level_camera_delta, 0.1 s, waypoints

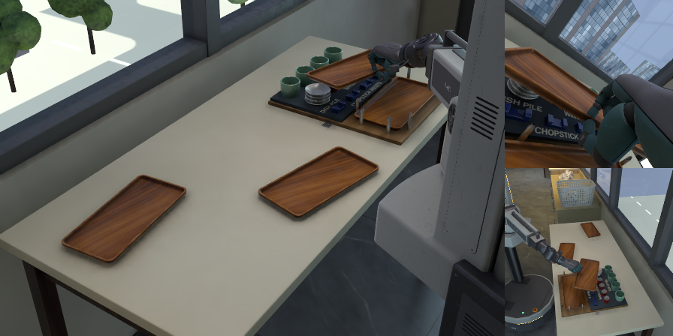R 328 815 1673, -21 91 36, -44 -42 79, 0, tips 17 39 103, 20 53 103, 7 33 70, -8 29 64, -17 31 56. Base. Camera 1755, -1 56 83, 100 2 0

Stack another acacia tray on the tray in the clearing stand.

R600508488501469501500t504520486i505481482m500499501r500499499l501500501 B500500500
